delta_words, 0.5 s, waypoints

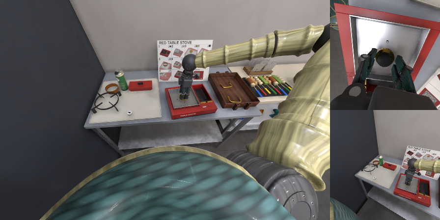R 133 548 561, -1 100 0, -5 -1 100, 52. Head -17 53. Camera 654, 0 80 61, 100 0 0

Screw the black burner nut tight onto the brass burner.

R near 1 ccw 57
